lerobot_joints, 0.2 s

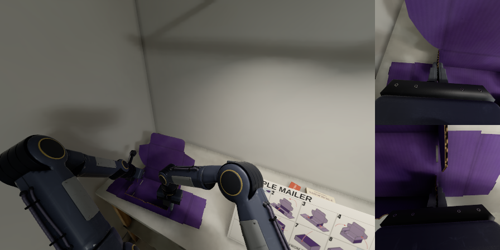R joints -41 76 17 71 -29 59 66, 349 221 31, -13 -1 -99, 7 -100 0, 2. L joints 58 29 20 112 -3 1 -46, 454 450 66, 56 2 -83, 2 -100 -1, 2. Torso joints 528. Base. Camera 56 31 759, 78 27 -57, 33 -95 0
{"right_j1.pos": -40.6, "right_j2.pos": 76.3, "right_j3.pos": 17.4, "right_j4.pos": 71.1, "right_j5.pos": -29.2, "right_j6.pos": 58.6, "right_j7.pos": 66.2, "right_grip.pos": 2, "left_j1.pos": 57.8, "left_j2.pos": 29.3, "left_j3.pos": 20.2, "left_j4.pos": 112.5, "left_j5.pos": -2.7, "left_j6.pos": 1.0, "left_j7.pos": -46.2, "left_grip.pos": 2, "t1.pos": 527.6, "forward.pos": 0.0, "left.pos": 0.0, "turn_left.pos": 0.0}

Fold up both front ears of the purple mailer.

{"right_j1.pos": -41.1, "right_j2.pos": 76.4, "right_j3.pos": 17.2, "right_j4.pos": 70.8, "right_j5.pos": -29.2, "right_j6.pos": 58.2, "right_j7.pos": 67.2, "right_grip.pos": 0, "left_j1.pos": 79.8, "left_j2.pos": 36.3, "left_j3.pos": 41.1, "left_j4.pos": 115.7, "left_j5.pos": -8.9, "left_j6.pos": -5.3, "left_j7.pos": -52.7, "left_grip.pos": 0, "t1.pos": 527.4, "forward.pos": 0.2, "left.pos": 0.1, "turn_left.pos": 0.0}
